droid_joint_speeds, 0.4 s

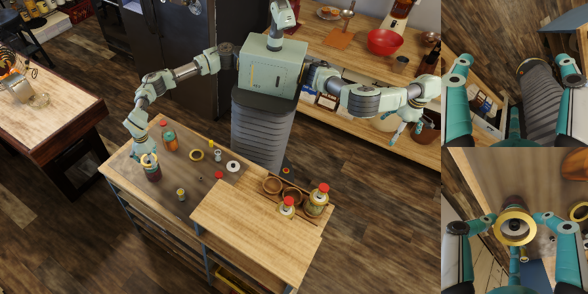R joints 80 48 -70 71 123 -124 -53, 573 -399 156, 0 0 -100, -46 89 0, 67, tips 0 -41 146, 37 21 146, -36 21 146. L joints 115 20 77 114 -82 -101 60, 163 586 281, 0 0 -100, 96 -27 0, 142, tips 0 82 147, 71 -41 147, -71 -41 147. Torso joints 383. Base. Camera 1181 175 1221, -58 -22 -79, -34 94 -1

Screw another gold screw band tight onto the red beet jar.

[-0.02, 0.00, 0.01, -0.01, -0.02, 0.02, -0.02, 0.63, 0.000, 0.000, 0.000, 0.000, 0.000, 0.000, 0.000, 0.000, 0.000, 0.00, 0.00, 0.00, 0.00, 0.00, 0.00, 0.00, 0.00, 0.000, 0.000, 0.000, 0.000, 0.000, 0.000, 0.000, 0.000, 0.000, 0.000, 0.000, 0.000, 0.000]
